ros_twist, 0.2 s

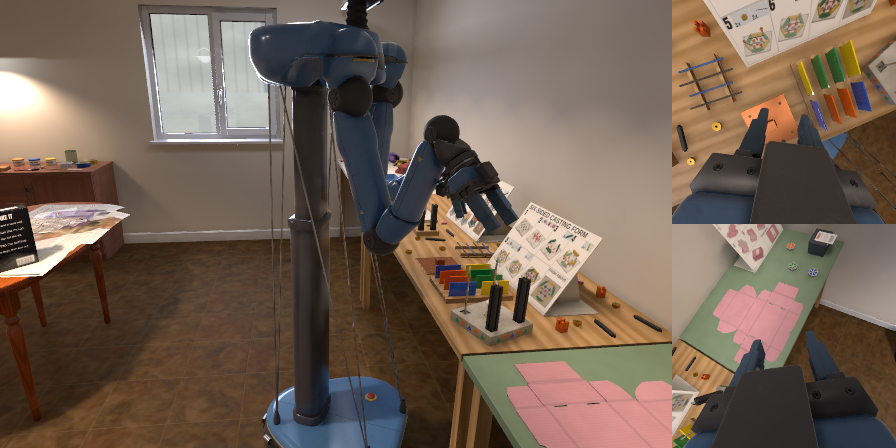R 463 -436 1257, 61 -35 -71, -50 -87 0, 60. L 363 348 1040, 34 -6 -94, -15 -99 1, 44. Base. Camera 413 -1328 1523, -30 90 -31, 95 32 1

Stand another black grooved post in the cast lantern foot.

right_twist: {linear: {x: 0.000, y: 0.000, z: 0.000}, angular: {x: 0.00, y: 0.00, z: 0.00}}
right_gripper: {position: 0.060}
left_twist: {linear: {x: -0.111, y: 0.258, z: 0.000}, angular: {x: 0.00, y: 0.00, z: 0.34}}
left_gripper: {position: 0.044}
cmd_vel: {linear: {x: 0.000, y: 0.000}, angular: {z: 0.00}}
